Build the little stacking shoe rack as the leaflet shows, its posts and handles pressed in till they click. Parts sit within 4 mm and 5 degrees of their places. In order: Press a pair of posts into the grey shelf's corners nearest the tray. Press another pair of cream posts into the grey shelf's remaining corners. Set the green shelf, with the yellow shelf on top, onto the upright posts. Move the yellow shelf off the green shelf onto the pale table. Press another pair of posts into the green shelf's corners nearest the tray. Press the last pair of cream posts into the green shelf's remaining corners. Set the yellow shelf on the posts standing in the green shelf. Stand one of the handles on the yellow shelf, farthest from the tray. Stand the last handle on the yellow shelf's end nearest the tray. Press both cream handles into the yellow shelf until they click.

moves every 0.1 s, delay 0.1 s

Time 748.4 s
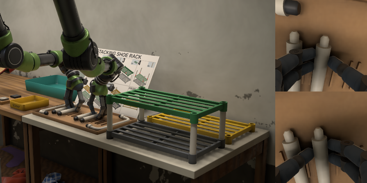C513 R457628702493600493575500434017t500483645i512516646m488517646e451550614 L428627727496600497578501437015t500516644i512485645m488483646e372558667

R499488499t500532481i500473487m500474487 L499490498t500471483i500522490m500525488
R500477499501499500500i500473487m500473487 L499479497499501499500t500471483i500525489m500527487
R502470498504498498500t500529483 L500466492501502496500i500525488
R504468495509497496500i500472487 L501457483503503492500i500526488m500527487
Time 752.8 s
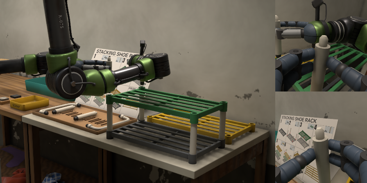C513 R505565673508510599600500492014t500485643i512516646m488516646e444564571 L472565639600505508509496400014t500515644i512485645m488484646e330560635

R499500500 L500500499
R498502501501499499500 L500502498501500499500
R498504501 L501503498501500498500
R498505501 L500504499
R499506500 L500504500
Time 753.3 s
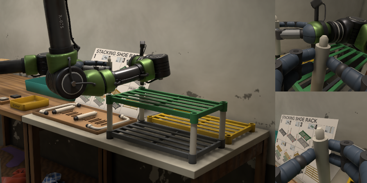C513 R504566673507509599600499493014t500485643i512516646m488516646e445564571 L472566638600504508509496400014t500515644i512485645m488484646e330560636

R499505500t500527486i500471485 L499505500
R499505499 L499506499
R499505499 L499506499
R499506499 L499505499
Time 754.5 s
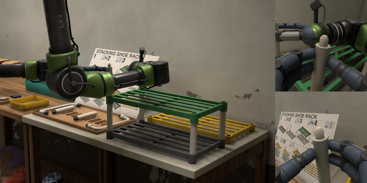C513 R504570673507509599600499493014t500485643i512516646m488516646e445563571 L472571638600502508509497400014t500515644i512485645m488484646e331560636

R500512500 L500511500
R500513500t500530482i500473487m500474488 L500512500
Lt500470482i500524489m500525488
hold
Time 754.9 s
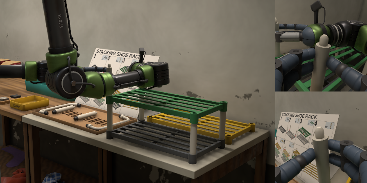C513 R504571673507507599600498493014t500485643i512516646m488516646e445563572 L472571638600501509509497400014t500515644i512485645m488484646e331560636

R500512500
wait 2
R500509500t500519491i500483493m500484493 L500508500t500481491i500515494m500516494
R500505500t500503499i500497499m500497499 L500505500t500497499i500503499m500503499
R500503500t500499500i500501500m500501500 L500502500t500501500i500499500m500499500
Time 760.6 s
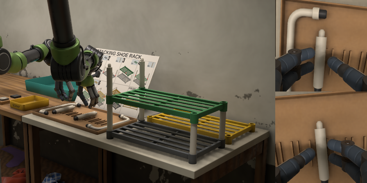C513 R448617706512598513575500434017t500483644i512517646m488517646e443557602 L420617732512598513575500434017t500517644i512483646m488483645e363562658

R505509504487500512500 L504510504486499512500
R504510503488500511500t500499501 L503511504488499511500
R503512503490500509500 L503513503490499509500
R502512501493500506500 L501513501
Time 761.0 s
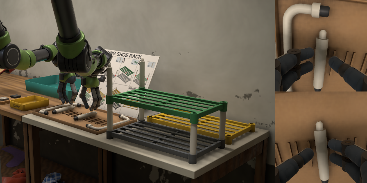C513 R449621708498600498575500434022t500480645i512519647m488519647e447551613 L421621733498600498576500435021t500520645i512481647m488482646e370558669

R501512499 L500512499497500503500
R501511498 L500511498
R500510498 L500510498
R500509498 L500509499
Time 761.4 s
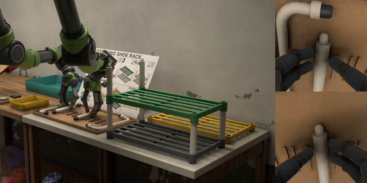C513 R449625708493599492575500434022t500480646i512519647m488519647e449547619 L421626734493599492576500435022t500520645i512481647m488481646e372556673

R500508499 L500507499
L500504500
hold
L500501499
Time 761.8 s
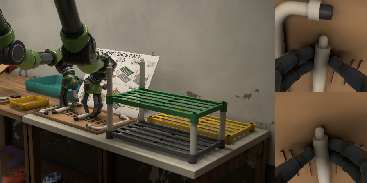C513 R449628708493599492575500434020t500482645i512519647m488519647e449547620 L421628734493599492576500435021t500520645i512481647m488481646e373556674

Rt500497501
Lt500500501
hold
R500502498t500504498i500495498m500494498 L500502499t500496500i500505500m500505500
R500503499t500518492i500484494m500484494 L500503499t500499500i500501500m500501500
R500504499t500530484i500475489m500475489 Lt500486494i500511496m500511496
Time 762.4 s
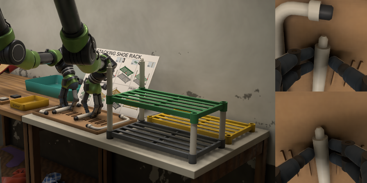C513 R449628708493599492575500434017t500484644i512517646m488518646e449547620 L421628734493599492576500435019t500519646i512482647m488483647e373556674

Rt500532482i500473488m500472487 L500504498t500474486i500520491m500519491
R499501499t500529483i500473487 L500501499t500466480i500527487m500527487
R499497499i500472487 L499497499t500469482
R499489498t500528484m500472487 L499489499
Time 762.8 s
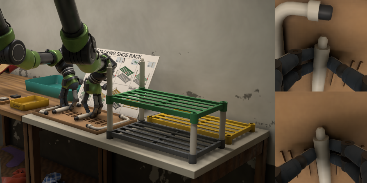C513 R449628708493599492575500434014t500486643i512517646m488517646e449546620 L421628734493599492576501435014t500515643i512484646m488484646e373556674

R499479498 L500479499
R495470493503500498500 L501469499502500498500
R488466485506500495500 L502463500506500495500
R479468475509500492500 L504464502510500492500
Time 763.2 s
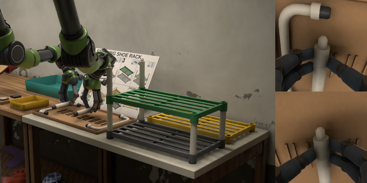C513 R448620707495600495575500434014t500486643i512517646m488517646e447551614 L422620734495600495576500435014t500515643i512484646m488484646e371557672

R472474466513500489500 L505469504513500489500
R468480461515500487500 L506474506514500487500
R467484460515500487500 L506478507515500487500
R469486463514500488500 L506481506514500488500
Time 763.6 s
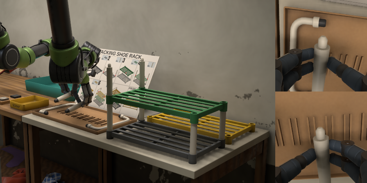C513 R438612696509599510575500434014t500486643i512517646m488517646e440561592 L424610737509599510576500435014t500515643i512484646m488484646e367560665

R474488468512500490500 L506484505512500489500
R480491475510500492500 L505487504510500491500t500471484m500527487
R485493481507500494500 L503491503507500494500
R490495488505500496500 L502493502505500496500
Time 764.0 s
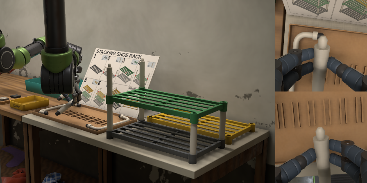C513 R431609687519596522575500434014t500486643i512517646m488517646e437563579 L425606738519596521576499435014t500515643i512484646m488484646e365561661

hold
R498499497
hold
hold
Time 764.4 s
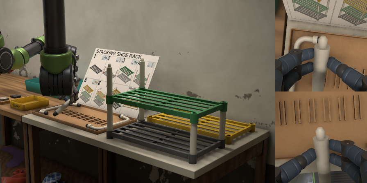C513 R429608685521595525575500434014t500486643i512517646m488517646e437564574 L426605739522595524576499435014t500515643i512484646m488484646e364562659

hold
hold
R499500498
hold
hold
R500500499
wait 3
B499497500
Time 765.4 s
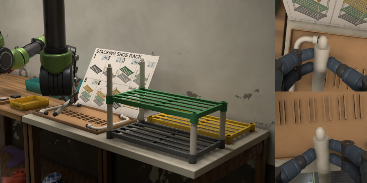C513 R429608685521595525575500434014t500486643i512517646m488517646e437564574 L426605739522595524576499435014t500515643i512484646m488484646e364562659

Rt500527485m500472486 B495489500
B489477500
B484465500
B480455500
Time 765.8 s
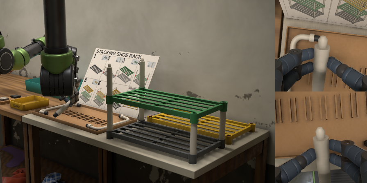C513 R431609682522595524575500434014t500486643i512517646m488517646e439564569 L428605736522595524576499435014t500515643i512484646m488484646e366562654

B476448499
B474444499
B474444499
B475446500
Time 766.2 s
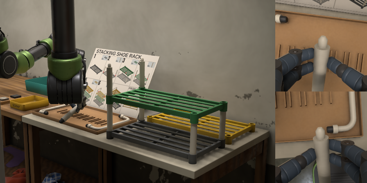C513 R441608658521595525575500434014t500486643i512517646m488517646e449564547 L438604712521595524576500435014t500515643i512484646m488484646e376562632

Lt500472485i500527487m500527486 B477450500
B481456500
B485465499
B489477499
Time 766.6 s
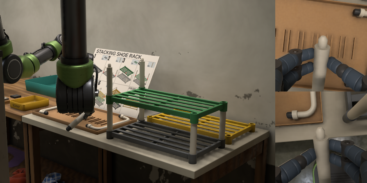C513 R451608636521594525575500434014t500486643i512517646m488517646e459564525 L448604690521595524576500435014t500515643i512484646m488484645e386562610

B495489500
hold
hold
hold
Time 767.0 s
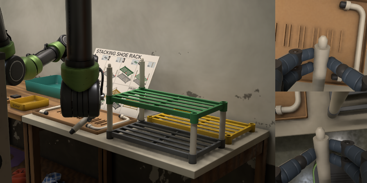C513 R454608629521594525575500434014t500486643i512517646m488517646e462564519 L451604683521595524576500435014t500515643i512484646m488484645e389562604

hold
hold
hold
hold
